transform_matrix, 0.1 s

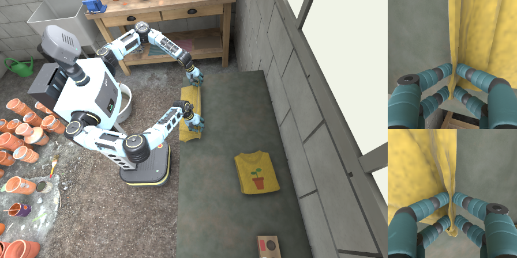R 561 -68 867, 31 0 -95, 95 -1 31, 0, tips 19 -10 128, 19 7 128, -19 9 129, -19 -8 129. L 561 283 867, 31 0 -95, -95 1 -31, 0, tips 18 11 129, 19 -6 128, -19 -8 129, -19 8 129. Base. Camera 637 -617 1805, -10 50 -86, 99 1 -11
right matrix: 0.007 0.950 0.314 0.561 1.000 -0.006 -0.003 -0.068 -0.001 0.314 -0.950 0.867; gripper: 0.000; thumb: 0.019 -0.010 0.128; index: 0.019 0.007 0.128; middle: -0.019 0.009 0.129; ring: -0.019 -0.008 0.129
left matrix: -0.007 -0.950 0.311 0.561 -1.000 0.006 -0.003 0.283 0.001 -0.311 -0.950 0.867; gripper: 0.000; thumb: 0.018 0.011 0.129; index: 0.019 -0.006 0.128; middle: -0.019 -0.008 0.129; ring: -0.019 0.008 0.129
base: 0.000 0.000 0.000

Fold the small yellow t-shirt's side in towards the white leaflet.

right matrix: 0.007 0.936 0.353 0.585 1.000 -0.008 0.002 -0.068 0.005 0.353 -0.936 0.864; thumb: 0.019 0.013 0.115; index: 0.019 -0.026 0.103; middle: -0.019 -0.026 0.103; ring: -0.019 0.026 0.103
left matrix: -0.007 -0.936 0.352 0.585 -1.000 0.005 -0.006 0.283 0.004 -0.352 -0.936 0.863; thumb: 0.019 -0.013 0.115; index: 0.019 0.027 0.102; middle: -0.019 0.027 0.103; ring: -0.019 -0.027 0.102
